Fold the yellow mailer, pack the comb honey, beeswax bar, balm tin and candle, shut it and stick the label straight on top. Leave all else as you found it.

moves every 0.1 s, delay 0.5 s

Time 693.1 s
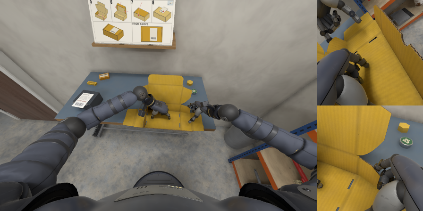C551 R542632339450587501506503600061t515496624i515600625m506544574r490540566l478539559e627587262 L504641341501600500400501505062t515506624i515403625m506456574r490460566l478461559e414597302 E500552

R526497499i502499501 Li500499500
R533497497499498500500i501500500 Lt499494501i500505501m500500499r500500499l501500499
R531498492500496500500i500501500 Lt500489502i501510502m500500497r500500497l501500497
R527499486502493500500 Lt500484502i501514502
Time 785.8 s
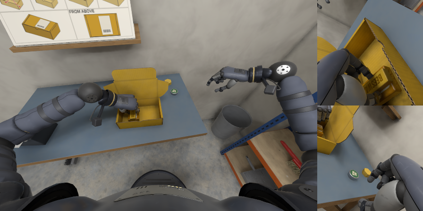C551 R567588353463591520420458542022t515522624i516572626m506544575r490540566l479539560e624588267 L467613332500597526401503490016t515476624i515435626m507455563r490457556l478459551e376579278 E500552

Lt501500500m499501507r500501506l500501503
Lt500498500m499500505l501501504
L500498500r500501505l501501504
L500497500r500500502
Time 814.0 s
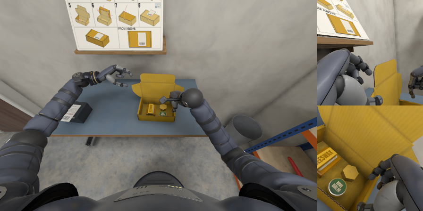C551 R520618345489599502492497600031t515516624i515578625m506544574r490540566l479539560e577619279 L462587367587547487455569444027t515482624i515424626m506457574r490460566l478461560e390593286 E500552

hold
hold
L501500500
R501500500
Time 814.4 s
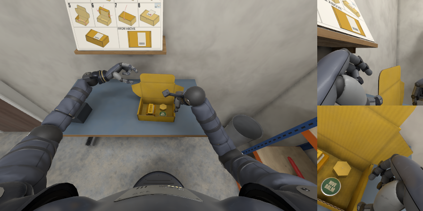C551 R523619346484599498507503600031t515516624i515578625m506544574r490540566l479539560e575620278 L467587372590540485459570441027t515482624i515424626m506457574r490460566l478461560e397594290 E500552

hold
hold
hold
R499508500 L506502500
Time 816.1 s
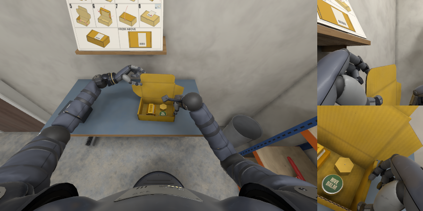C551 R523625347485599501507500600030t515516624i515577625m506544574r490540566l479539560e576622275 L479590371591540487460575448027t515482624i515424626m506457574r490460566l478461560e403599293 E500552

R500517499 L500502499517501499500
Ri500504501 L500502498517501499500
L500502498518501499500e503501501
L500503498518501499500
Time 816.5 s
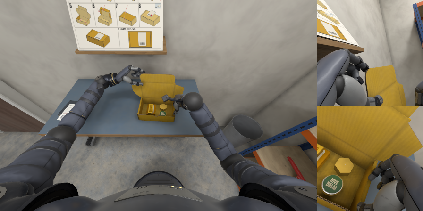C551 R523625347485599501507500600030t515516624i515577625m506544574r490540566l479539560e576622275 L479590370592539495462588472027t515482624i515423626m506457574r490460566l478461560e408601294 E500552

Ri500504500 L500504498518500498500t497500500
L501505498518499498500
L501506498518498498500t494501500i501502499
Rt499497500 L501506498518498498500t493502500
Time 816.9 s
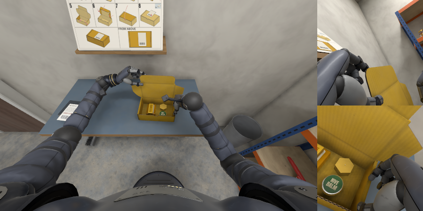C551 R523625347485599501507500600029t515516625i515577626m506544574r490540566l479539560e576622275 L478590369593537504463593497028t517483624i515423626m506457574r490460566l478461560e410603294 E500552

L501507498518498498500t491503500
Rt499496500i499504500 L501508499518498498500i502504500e502504498
L501509499519499499500t490504500
L501511499519501499500t490505499i502504500
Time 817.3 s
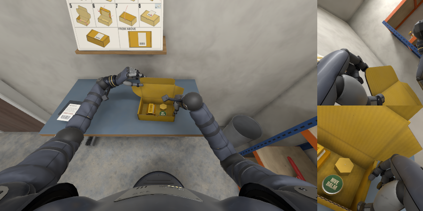C551 R523625347485599500507501600029t515517625i515578625m506544574r490540566l479539560e576622275 L478591367593532516465591522027t520481624i514422625m506457574r490460566l478461560e412605293 E500552

Ri500504501 L501512500517501499500t491507500
Rt500495501 L501513500513501500500t492508500i502504500
L500516500506500500500t493509500
L500519500499499499500t495510500
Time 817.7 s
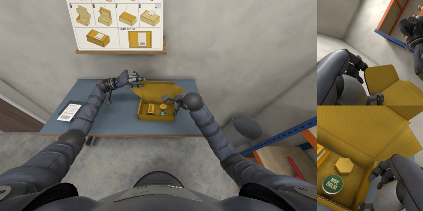C551 R523625347485599501507500600029t515516624i515578625m506544574r490540566l479539560e576622275 L478592365593525526466584542025t518479624i514422625m506457574r490460566l478461560e413607291 E500552

L501520501495498499500t497510500
Rt499495501 L501520503493497499500t500509500i501504500
Rt499494501 L501520504491497499500t501506501
L501519505491497499500t504497501
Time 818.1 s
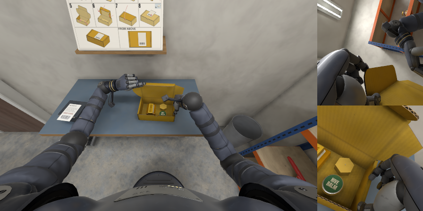C551 R523625347485599501507500600029t515516624i515578625m506544574r490540566l479539560e576622275 L478596363594517530468573560024t511479624i515423625m506457574r490460566l478461560e415609291 E500552

L502513504494498500500t505486499i501510498m500500498r500500498l501499498
Ri499505500 Lt505477497i502519497m500500497r500500497
Rt499494500 Lt503476495i502523495m500500497r500500497l501499497
Rt499493500i500506500 L500504504t500508501i499498501m500500502r500500501l500500502
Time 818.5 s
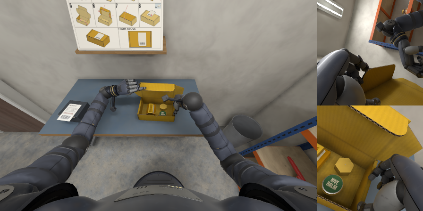C551 R523625347485599501507500600029t515517624i515578626m506544574r490540566l479539560e576622275 L478603363593517532468579552034t510488624i515422626m506457574r490460566l478461560e416612287 E500552

Li498491501m500500502l500500502
Li498488502m500500502
Li499495500r500500501l500500501
Li500499500
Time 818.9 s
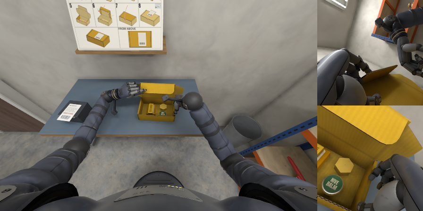C551 R523625347485599500507501600029t515516625i515578625m506544574r490540566l479539560e576622275 L478606363593518533467581548008t516467622i516432624m506457571r490459564l479460557e416613286 E500552

Li501502500
Rt499493501i499507501 Li501504500
Rt500497501i500503501 L501501503i501505500
Rt500507500i500493500m500500499r500500499l500501499 L501497502503501501500i501506499
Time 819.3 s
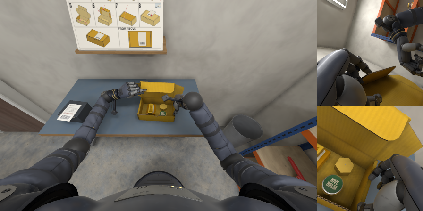C551 R523625347485599500507501600030t515516624i515577625m506544574r490540566l479539560e576622275 L478606363593518533467581548029t514482624i514419626m506457574r490459566l479461559e416613286 E500552

Rt501515498i502485498m500500497r500500497l501500497 L501492502506503502500i502506499e496493506
Rt501519497i502481497l501500497 L501490502506503502500i501506499
R500515500t501517497i502483497m500500497r500500497l501501497 L500490502504502501500i501505500
R501506502t500513498i500495499m500500497r500500497l501501497 L500490502500500500500
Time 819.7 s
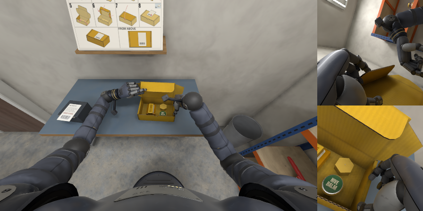C551 R523625347485599501507501600030t515516624i515577625m506544574r490540566l479539560e576622275 L478606363593518533467581548031t514483624i514418626m506457574r490460566l478461560e416613286 E500552

R502496503t499497501i498515503m500500502r500500502l500500502 L499490504496499499500
R504485499t499491502i498515503m500499503r500501503l500500502 L498490503495499499500i500503500
R505482494t500490501l500500502 L497492499497499499500
Rm500500502r500500502l500500502 L498496497
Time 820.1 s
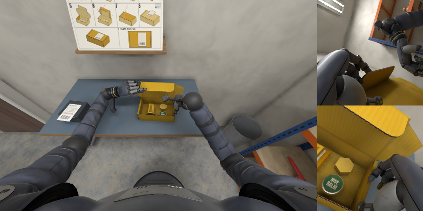C551 R523625346485599499507502600019t515520624i517563623m506544572r490540563l479539557e576622275 L478602362593518531467576555028t514483624i515423625m506457574r490460566l478461560e415611288 E500552

Li500501500
Rm500501501
R500501501 L500501501i500499500
R501498500501498499500 L498499500499500500500
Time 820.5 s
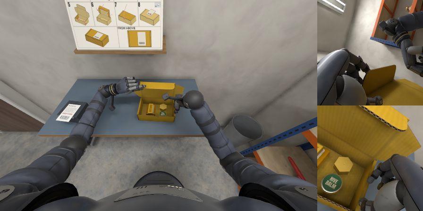C551 R524620344485599498507503600027t515518625i515575626m506543573r490541565l479539558e576621276 L477597362593518532467579551027t514483624i515426625m506457574r490460566l478461560e413611286 E500552

R504494499504494497500 L494496499498499500500
R505492500507490496500 L490494498497498500500
R504495502509488495500 L487495497i500499500
R503498503510486494500 L484497496
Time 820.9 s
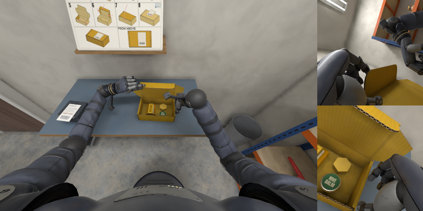C551 R525620344485599499507502600028t515517624i515576626m506543574r490540566l479539559e576621276 L477597362593518532467580551027t514483624i515425625m506457574r490460566l478461560e413611286 E500552

R502498504510486494500 L482498494
R502498504510486494500 L482498493
R502499504510486494500 L483498493
R503499504510486494500 L485499493501499501500
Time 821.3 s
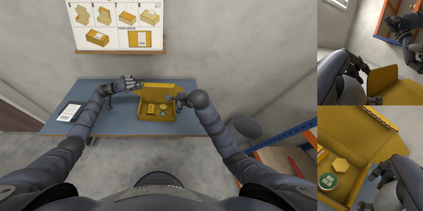C551 R526617344490599505496495600028t515517624i515576626m506544574r490540566l479539559e582620275 L474595361593519533466581548027t514483624i515425625m506457574r490460566l478461560e410611284 E500552

R503499504510487494500 L486500494501499502500
R503499504510487494500 L488500496502499503500e488496495
R502499504510486494500 L493501499505498505500
R503498504510486494500 L497503501506498507500
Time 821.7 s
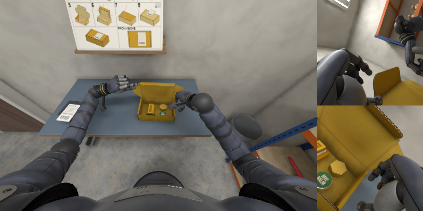C551 R528616347498598521471480594028t515517624i515576626m506544574r490540566l479539559e590617273 L465594359592519533466581548028t514483624i515424625m506457574r490460566l478461560e406611281 E500552

R503499504510486494500 L499503502506498508500
R504499504510486494500 L499502502506497508500
R503499504509486494500 L499502502507497508500
R503499504509487494500 L500503502507497508500
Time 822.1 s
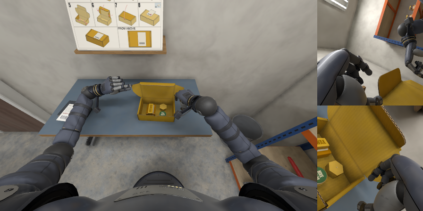C551 R529616349501594533453471583028t515517624i515576626m506544574r490540566l479539559e598614270 L460594357591522535462578549028t514483624i515424625m506457574r490460566l478461560e402609278 E500552

R504499505510487494500 L500503502506497508500
R504499505510486494500 L500504502506497508500
R503499504510486494500 L500504502506497508500
R503499504510486494500 L500504503506497508500
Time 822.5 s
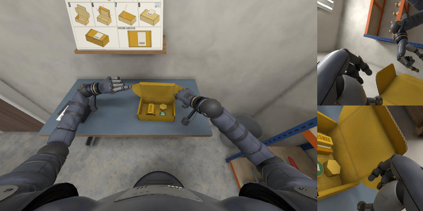C551 R530615352501587549431465563028t515517624i515576626m506544574r490540566l479539559e607608268 L460595358586529542450567555028t514483624i515424625m506457574r490460566l478461560e399607278 E500552

R503499504510486494500 L500504503506497507500
R504499505510486494500 L500505503506498507500
R504499505509486494500 L500505502506498508500
R504499505509486494500 L500505503506497508500
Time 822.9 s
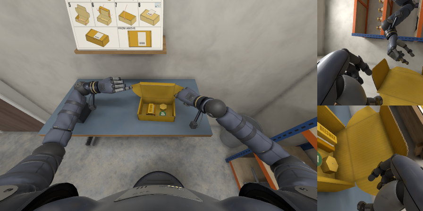C551 R532614354498579562416465542028t515517624i515576626m506544574r490540566l479539559e614601267 L459597359580535549440554559028t514483624i515424625m506457574r490460566l478461560e397606277 E500552

R503499504510486494500 L500506503506497508500e494496498
R503500504510486494500 L499507504506497507500e494496498
R504500504509487494500 L499506504506498507500
R505499505508489494500 L500507504505498507500
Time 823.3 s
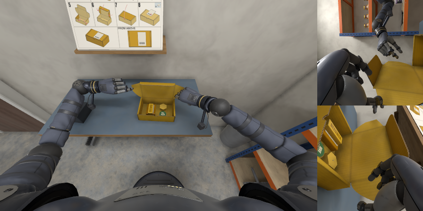C551 R533613356491570571408468521028t515517624i515576626m506544574r490540566l479539559e621591268 L459599361574539555433543561028t514483624i515424625m506457574r490460566l478461560e395605277 E500552

R504499505508489494500e502486506 L500507504505498506500
R503499504508489495500e499502500 L500507504505497506500
R502499503508488495500e497512497 L501508505506497507500
R503499504509487494500 L501510506506498507500
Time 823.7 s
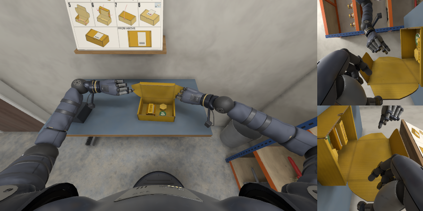C551 R534612359481559578403477494028t515517624i515576626m506544574r490540566l479539559e626578273 L459602363566542562425527561028t514483624i515424625m506457574r490460566l478461560e393604276 E500552

R504499506510486494500 L501511507506498507500
R504499506510485494500 L501512508506497508500
R503499505508488495500 L501510506505497507500
hold
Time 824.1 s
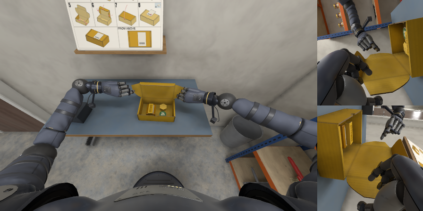C551 R536612361472551581404487476028t515517624i515576626m506544574r490540566l479539559e626577273 L459606365559543568421514560028t514483624i515424625m506457574r490460566l478461560e392603276 E500552

R500500500501499499500 L500501500
hold
hold
hold
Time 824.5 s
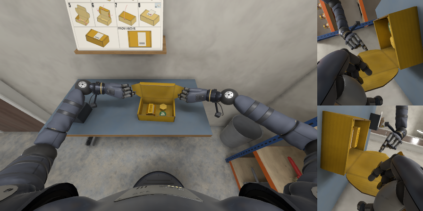C551 R537611363460543581410499455028t515517624i515576626m506544574r490540566l479539559e624582274 L459611369552543574418500557028t514483624i515424625m506457574r490460566l478461560e393604276 E500552

hold
L501499500
hold
hold
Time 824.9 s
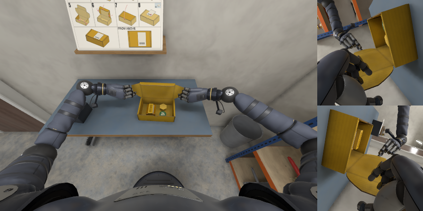C551 R537611363459543581411501455028t515517624i515576626m506544574r490540566l479539559e624583274 L459611369551543574418500557028t514483624i515424625m506457574r490460566l478461560e393604276 E500552

hold
R497499505501497499500 L504499504501503500500
R494498508501495499500 L509499507501505501500
R491499507 L512500506500504501500
R489500504500499500500 L513500503500502500500
R489501500501503500500e499497505 L512500500501500500500
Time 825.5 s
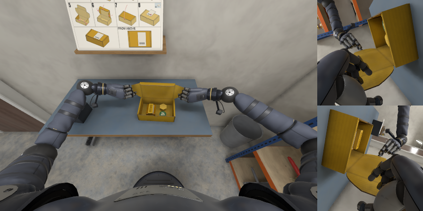C551 R537611363459543581411501455028t515517624i515576626m506544574r490540566l479539559e624583274 L459611369551543574418500557028t514483624i515424625m506457574r490460566l478461560e393604276 E500552

R490500498502508500500 L511499497501497500500
R492500497502513501500 L509500495501490499500
R494501495502515502500 L507501495502485498500
R496501495502513501500e505488500 L504501495503486498500
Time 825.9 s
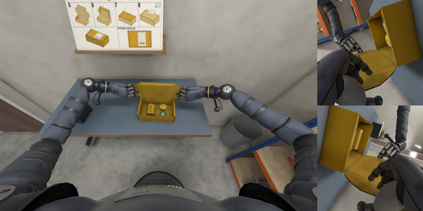C551 R532611366456542579413502451028t515517624i515576626m506544574r490540566l479539559e620584278 L465611371555542572421498561028t514483624i515424625m506457574r490460566l478461560e396603280 E500552

R497500496502510501500e502496499 L503500496502490498500
R494499496501507502500t500501501e498510496 L503500497501492498500t501499500
R495500497501507502500e494524491 L503500497501491499500
R495500496501511501500t500503500e487541484 L503501496501488499500t501498500
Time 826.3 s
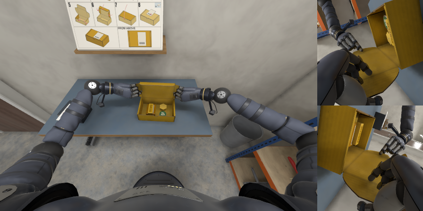C551 R530611365472539588405502469028t515517624i515576626m506544574r490540566l479539559e623580278 L468611370544540581412498548028t514484624i515424625m506457574r490460566l478461560e396606276 E500552

R495500496501516501500t500505500e477554479 L504501495501485499500t501497500
R495500496501519501500 L506501493501483499500
R495501496501520501500t500507500 L507501493501481498500t501496500i499500500
R494501495501519501500t500508499 L508500493501481498500
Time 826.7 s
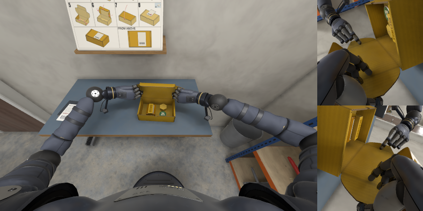C551 R528611364482537591402500481031t515514625i515576626m506544574r490540566l479539559e622583276 L468611369532537587406499535029t515485624i515424625m506457574r490460566l478461560e395608270 E500552

R493501495500519501500t501509499 L509500493500481499500t502494499
R490501494499516501500t501509499 L511501492499484499500t501492499
R487500492499511500500t501509499 L512501490499488499500
R484501491499506500500 L514501490499492500500t501492500
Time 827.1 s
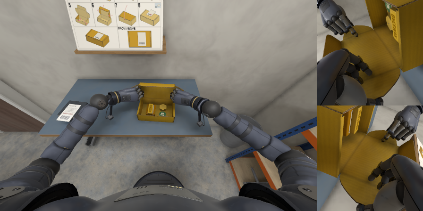C551 R527611362506535593400499507032t514513625i515576626m506544574r490540566l479539559e610606268 L470611367509535593400501509031t514486625i515424625m506457574r490460566l478461560e398614264 E500552

R482502491t501507499 L516501490e527511491
R481502493500498499500 L518502490500502500500e515506495
R482502496500494499500 L519502492500506500500
R484501499500493499500t500503500 L517501496500507501500t501497500
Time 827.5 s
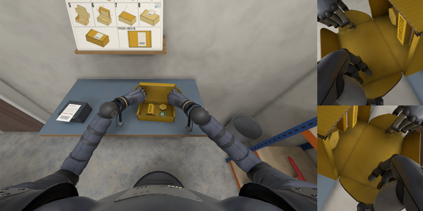C551 R524611360523536590403498526028t515517624i515576626m506544574r490540566l479539559e593620264 L473611363491536593401503489028t515484624i515424625m506457574r490460566l478461560e414625257 E500552

R486500500500493499500t500502500 L515501498501507501500
R490500500500495500500 L510500499501505500500t501497499
Rt500502500 L504500499
L501500500499501500500t500498499
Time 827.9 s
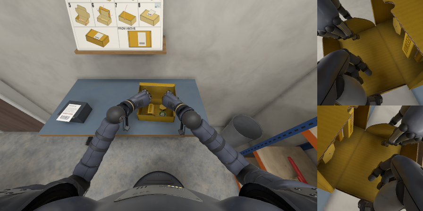C551 R515611357520536591403498522025t515520624i515576626m506544574r490540566l479539559e587622264 L481611359493536593400502492026t515481625i515424625m506457574r490460566l478461560e421627255 E500552

Rt500502500
L500500500500500500500t500498500
Rt500502500 Lt500498500
hold
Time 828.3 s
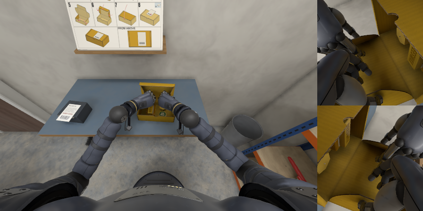C551 R512611357515536592401498517026t515519624i515576626m506544574r490540566l479539559e588621266 L484611359498535594400502497026t516481624i515424625m506457574r490460566l478461560e419627257 E500552

Rt501501500 Lt500498500
hold
hold
R507500500500502500500 L493500502500498500500
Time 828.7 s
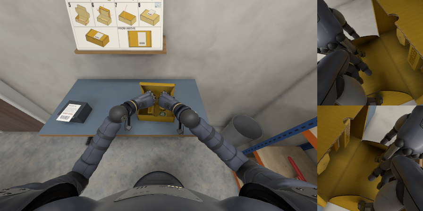C551 R512611357515536592401498517027t515518624i515576626m506544574r490540566l479539559e588621266 L484611359498536593400502498027t515482624i515424625m506457574r490460566l478461560e419626258 E500552

R517500501500506500500 L483500503500494500500
R522500500500506500500 L478500503499494499500
R522500499500504501500 L477500503499496499500t500499500
R520500499500497500500 L480500501500503500500e476491498
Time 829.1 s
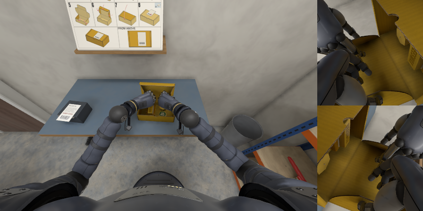C551 R512611357516536592402498517027t515518625i515576626m506544574r490540566l479539559e588621266 L484611359498536593400502497027t515482624i515424625m506457574r490460566l478461560e419626258 E500552

R516500498500489499500t500499500 L484500499501511501500t500501500
R514500496500484499500 L486500499501516501500t500502500
R513500496500482499500 L486500498500518501500
R514499494498487502500 L484500496497513499500
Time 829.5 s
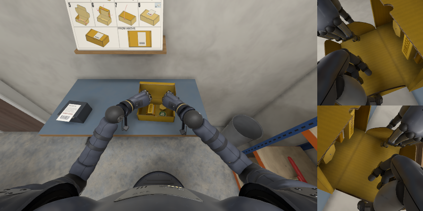C551 R521611356521536591403498523026t515519624i515576626m506544574r490540566l479539559e592621262 L475611360493536593400503491026t515481624i515424625m506457574r490460566l478461560e416626255 E500552

R514498491494493506500 L484500492494507496500
R512498488491498509500 L486498489490502493500
R512496488489502510500 L486497489487498491500
R511496490487504511500 L487497492486496490500
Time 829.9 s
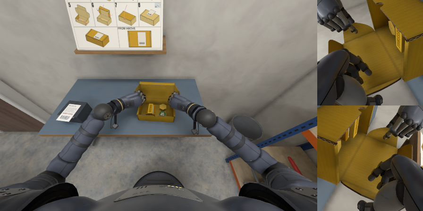C551 R526611355502536593400499503027t515518624i515576626m506544574r490540566l479539559e611607263 L470611359511536593401501512027t515482624i515424625m506457574r490460566l478461560e395613259 E500552

R511496493487505511500 L488497495486496490500
R510495495488504511500 L489496498486496491500
R509495497488504511500 L489495500486495491500
R510494499487504511500 L490495501486495491500
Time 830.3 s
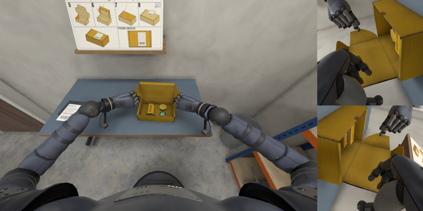C551 R532610350493549587401485500027t515518624i515576626m506544574r490540566l479539559e621597260 L462611355520549585402515514027t515483624i515424625m506457574r490460566l478461560e385605257 E500552

R509494501487504511500 L490494503486496491500
R508493503488505511500 L491494504486496491500
R508493504488505512500 L492494505486496490500
R508494505487504512500 L494494507486496490500
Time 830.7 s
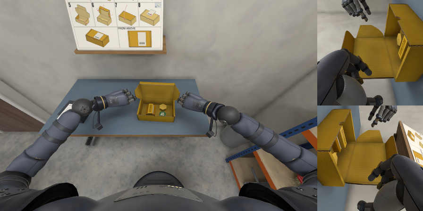C551 R536609347489563577406469511027t515518624i515576626m506544574r490540566l479539559e625592258 L458610353522563575405531502027t515483624i515424625m506457574r490460566l478461560e382603255 E500552

R507494506487504511500 L496493507486496491500
R506493508488504511500 L497494508486496491500
R505493509488504511500 L498494509486495491500
R503493510487504511500 L500493510486495491500
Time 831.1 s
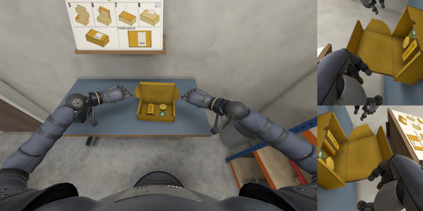C551 R540606348482573566412458523027t515518624i515576626m506544574r490540566l479539559e627587257 L454608354527573563410542490027t515483624i515424625m506457574r490460566l478461560e381601257 E500552

R501493510487504511500 L502493511486496491500
R500494511488504511500 L505494512486496491500
R498495513488505511500 L508494513486496491500
R494495515487505511500 L511494514486496490500
